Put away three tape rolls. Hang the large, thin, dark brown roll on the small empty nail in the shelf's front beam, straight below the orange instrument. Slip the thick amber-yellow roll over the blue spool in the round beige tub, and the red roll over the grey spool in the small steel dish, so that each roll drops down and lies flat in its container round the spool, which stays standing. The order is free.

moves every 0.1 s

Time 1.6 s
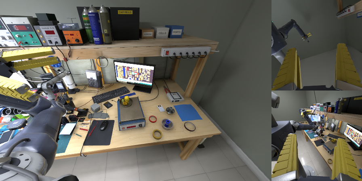C537 R581526283408513536537514592110e657598237 L442527304599507515487474596110e386601333

L500500500500500500492
L506502506
L515506516499499502500
L526510528498498503500
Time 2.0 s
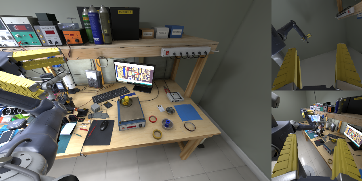C537 R581526283408513536537514592110e657598237 L446529308598509515487474596109e387602333

L532512535497498504500e510515498
L536514539497497504500e512515500
L538515541497497504500e511513500
L538515541498497504500e511510500
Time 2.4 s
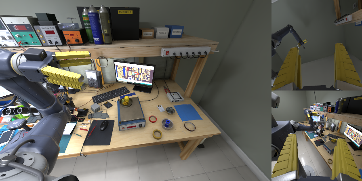C537 R581526283408513536538514592110e657598237 L461534324597515517486478597102e392608333

L538515540498497505500e511507502
L539516539497496505500e512505504
L540518538497496505500e514504505
L540519537497497504500
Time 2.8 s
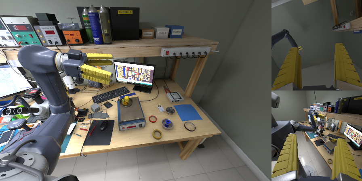C537 R581526283408513536538514592110e657598237 L477541340595523520484481597102e397610334

L541519536497497504500
L542520534497496505500
L542521534497496505500e521501510
L542523532497497505500e525503509
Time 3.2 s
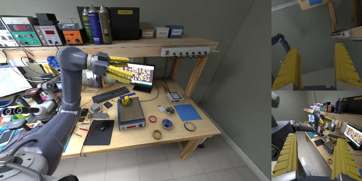C537 R581526283408513536538514592110e657598237 L492549352593530522482484597102e404611338

L543524530497497505500e527503509
L544525528497496505500e526502508
L544526527497496505500e528503508
L544527525497497505500
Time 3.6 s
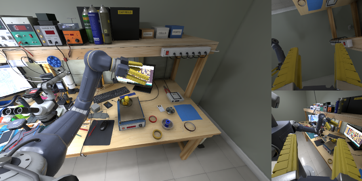C537 R581526283408513536538514592110e657598237 L512561365589538524480487597102e415612341

L544528523497497505500
L545530521497496505500
L546531519497496505500
L546532516497497506500e535505503
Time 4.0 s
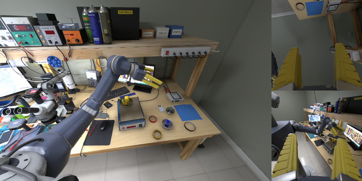C537 R581526283408513536538514592110e657598237 L530573374585546525477490597102e427614344

L545532515497497506500
L546533512497497505500e529500503
L545534510497497505500e522496504
L544536508497497505500e520492506
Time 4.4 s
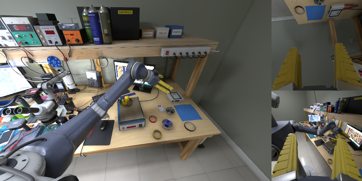C537 R581526283408513536538514592110e657598237 L549587378580554526474493596102e440614345

L545536507497497505500e520489507
L544537505497496505500e522489506
L544537502497497505500e525490505
L544538499497497505500e529494502
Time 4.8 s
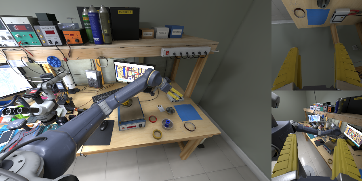C537 R581526283408513536537514592110e657598237 L567602380575561526471495596102e449610347

L543537498497497505500e531493501
L543539496497497505500e531490501
L542539495497497505500e532489501
L541539493497497505500e533490499
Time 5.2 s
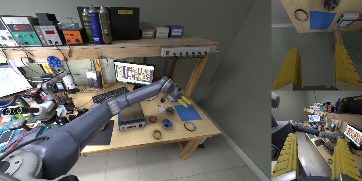C537 R581526283408513536537514592110e657598237 L585618378569567526467497594102e461606348

L541539491497498504500e535489498
L541540490497498504500e538492494
L540540489497497505500e540493491
L539540487497497505500e542496487
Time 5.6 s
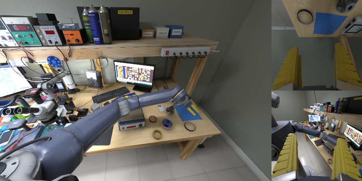C537 R581526283408513536537514592110e657598237 L601635374564573525465499594102e477603345

L538540486498497504500e543495485
L535543487498498504500e541499482
L531547489498498504500e539503478
L523550492498498503500e534505478
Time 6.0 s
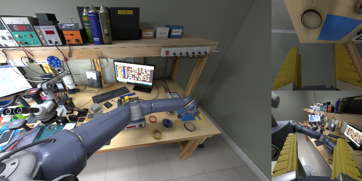C537 R581526283408513536537514592110e657598237 L615653369559577524462499593102e494603338

L516549494498498502500e527509478
L509542497
L504532498499499501500
L501519500
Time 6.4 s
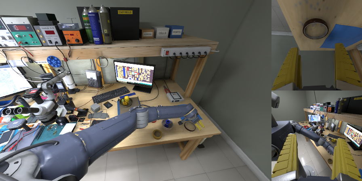C537 R581526283408513536538514592110e657598237 L618669368557579524461500592102e503607330

hold
hold
L500500500
hold
L499506500
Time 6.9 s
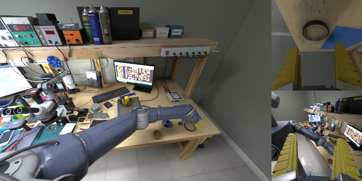C537 R581526283408513536538514592110e657598237 L618670368557579524461500592102e503607329

L497513500
L496520500
L497523500
L499521500
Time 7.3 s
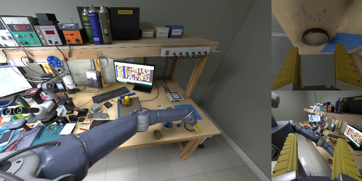C537 R581526283408513536538514592110e657598237 L617677368557579524461500592102e504611327

L499516500
L500509500
hold
hold
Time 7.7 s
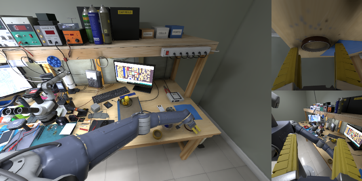C537 R581526283408513536538514592110e657598237 L617681368557579524461500592102e505612324

hold
L499501500500500500472
hold
L500500500
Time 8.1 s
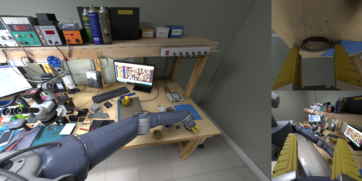C537 R581526283408513536537514592110e657598237 L617682368557579524461500592099e505612324

hold
hold
hold
hold
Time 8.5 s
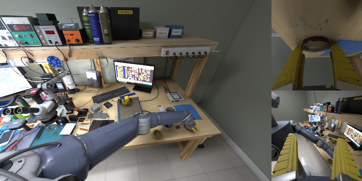C537 R581526283408513536538514592110e657598237 L617681368557579524461500592080e505612324

hold
L500500500500500500490
hold
hold
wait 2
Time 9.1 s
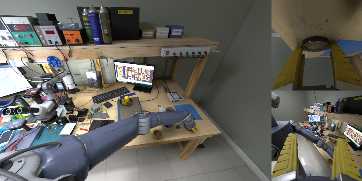C537 R581526283408513536538514592110e657598237 L617681368557579524461500592080e505612324

hold
L498486500501501501500
L495471501502502502500
L485458503503504504500
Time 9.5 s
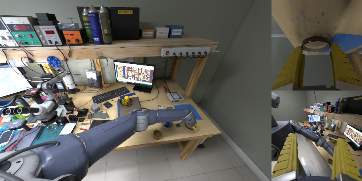C537 R581526283408513536537514592110e657598237 L616676368556579525462498592080e502610328

L474456503503505507500
L462459504504507509500
L454466505505509510500
L449472506506510510500
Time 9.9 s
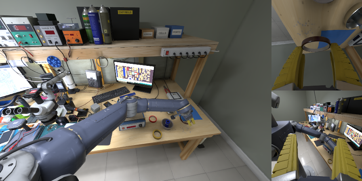C537 R581526283408513536537514592110e657598237 L600658369549583526473486595080e488600342

L447474506506509510500
L447475506506509511500
L447475506506509511500
L446475507506509511500
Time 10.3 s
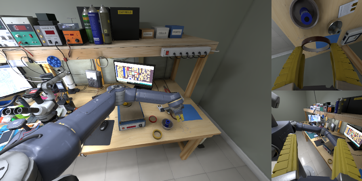C537 R581526283408513536537514592110e657598237 L578648372540587529487474596080e471587353

L446474506506509511500
L446474506506509511500
L447475506506509511500
L447475507506509512500
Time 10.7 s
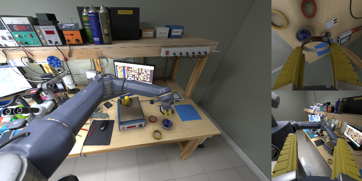C537 R581526283408513536537514592110e657598237 L559639374533589532502466594080e454573359

L447475506506509512500
L447475506506509511500
L446474507506509511500
L447474507506509511500
